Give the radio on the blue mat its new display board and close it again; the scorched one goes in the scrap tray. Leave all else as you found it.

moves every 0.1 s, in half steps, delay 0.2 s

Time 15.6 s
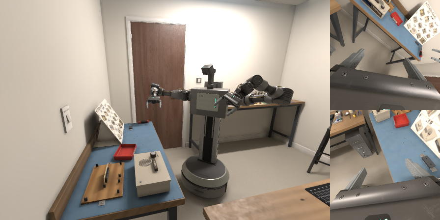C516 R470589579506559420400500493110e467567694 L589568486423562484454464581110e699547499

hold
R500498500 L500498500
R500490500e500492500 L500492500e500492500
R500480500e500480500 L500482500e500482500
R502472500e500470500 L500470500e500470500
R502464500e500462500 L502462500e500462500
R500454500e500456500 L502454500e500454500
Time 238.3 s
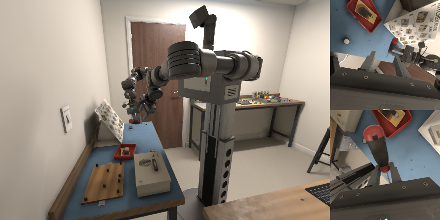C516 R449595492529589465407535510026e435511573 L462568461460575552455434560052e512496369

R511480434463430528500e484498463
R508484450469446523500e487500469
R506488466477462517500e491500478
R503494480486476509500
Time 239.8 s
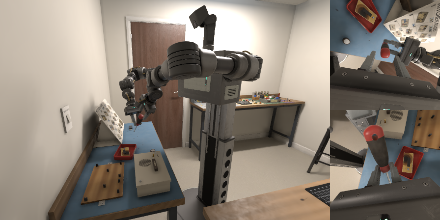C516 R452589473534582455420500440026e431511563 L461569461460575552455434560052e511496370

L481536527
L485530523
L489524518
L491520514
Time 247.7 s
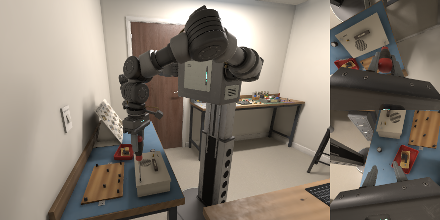C516 R448580479534582455420500440044e433506569 L471576375499600501443500418029e524480358

L500502500500632500500e496486510
L500502502500630500500e496500504
L500502500500630500500e496500504
L500502500500632500500e498502502
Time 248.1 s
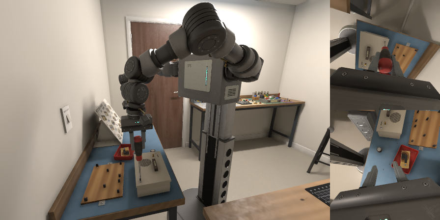C516 R448580479534582455420500440044e433506569 L471576376500600501400500494029e523476360

L502502500500632500500
L502502500500630500500e500502500
L502502500500632500500e500504498
L502502500500632500500e500504498
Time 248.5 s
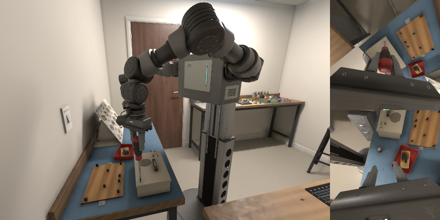C516 R448580479534582455420500440044e433506569 L471576376501600500425500566029e523476361

L502502500500632500500e500502498
L502502500500630500500e500502498
L500502498500632500500e502504496
L500502498500634500500e502504496
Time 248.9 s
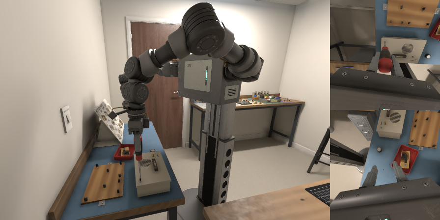C516 R448580479534582455420500440044e433506569 L471576376501600500504500600029e523476360

L500502498500632500500
L500502498500634500500e502500498
L500502498500632500500
L500502498500624500500
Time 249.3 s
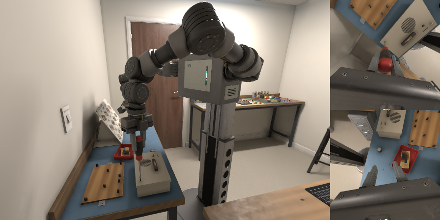C516 R448580479534582455420500440044e433506569 L471576376500600499587500549029e523475360

L500502498500582500500
L500502500500536500500
hold
hold
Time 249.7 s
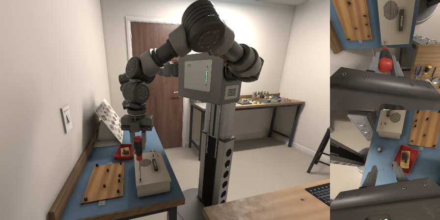C516 R448580479534582455420500440044e433506569 L471576376500600499600500492029e523473361

L500494498500488500500
L500488498500470500500
L500486498500430500500
L500492500500394500500
